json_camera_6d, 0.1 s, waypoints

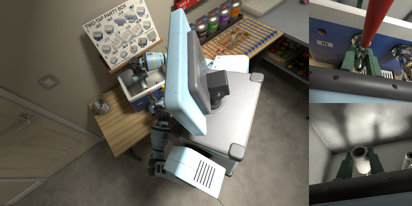R -85 -140 1142, 26 63 73, 88 -46 9, 31. L -19 -28 1066, -36 -54 77, 88 -47 8, 23. Base. Camera 1079, -16 -46 -87
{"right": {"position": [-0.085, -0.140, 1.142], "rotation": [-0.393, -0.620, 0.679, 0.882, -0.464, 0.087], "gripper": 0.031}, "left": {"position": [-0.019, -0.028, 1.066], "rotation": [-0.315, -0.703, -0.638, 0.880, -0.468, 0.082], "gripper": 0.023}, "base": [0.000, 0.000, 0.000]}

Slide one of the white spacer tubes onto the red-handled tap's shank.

{"right": {"position": [-0.083, -0.136, 1.139], "rotation": [-0.400, -0.615, 0.679, 0.879, -0.466, 0.096], "gripper": 0.000}, "left": {"position": [-0.018, -0.029, 1.066], "rotation": [-0.320, -0.697, -0.642, 0.879, -0.470, 0.072], "gripper": 0.000}, "base": [0.000, 0.000, 0.000]}
